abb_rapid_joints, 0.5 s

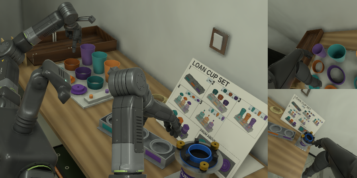R joints 168 60 -81 98 -74 115 -137, 395 -311 1123, 0 0 -100, 100 0 0, 96, tips 15 -12 123, 21 106 124, 4 106 125, -13 107 122, -28 104 102. L joints 152 69 -96 80 64 -106 55, 531 560 992, 0 -1 -100, -55 -83 1, 91, tips 15 6 124, 23 -99 125, 6 -100 125, -10 -40 66, -21 -39 60. Torso joints 79. Base. Camera -106 -975 1759, 46 72 -51, 86 -50 8
T_ROB_R: MoveAbsJ [168.5,60.0,-80.6,98.4,-74.1,115.4,-137.0], vmax, fine, tool0;
T_ROB_R: g_MoveTo 96.0;
T_ROB_R: Set_thumb [14.9,-12.0,123.1];
T_ROB_R: Set_index [21.1,105.6,124.2];
T_ROB_R: Set_middle [3.9,106.3,125.3];
T_ROB_R: Set_ring [-12.6,106.7,121.6];
T_ROB_R: Set_little [-28.2,104.3,102.2];
T_ROB_L: MoveAbsJ [151.5,68.9,-96.4,80.3,64.3,-106.1,54.6], vmax, fine, tool0;
T_ROB_L: g_MoveTo 90.6;
T_ROB_L: Set_thumb [15.4,5.9,124.1];
T_ROB_L: Set_index [23.2,-99.5,125.3];
T_ROB_L: Set_middle [6.1,-99.8,125.2];
T_ROB_L: Set_ring [-9.7,-40.5,66.0];
T_ROB_L: Set_little [-21.5,-39.4,59.7];
Set_torso [79.5];
Set_base [0.0,0.0,0.0];

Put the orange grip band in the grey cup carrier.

T_ROB_L: MoveAbsJ [144.1,71.7,-98.5,78.4,58.3,-104.3,67.0], vmax, fine, tool0;
T_ROB_L: g_MoveTo 90.9;
T_ROB_L: Set_thumb [15.3,5.7,124.7];
T_ROB_L: Set_middle [6.1,-99.6,125.3];
T_ROB_L: Set_ring [-9.7,-40.5,65.9];
T_ROB_L: Set_little [-21.3,-39.4,59.7];
Set_base [-0.1,0.1,0.0];
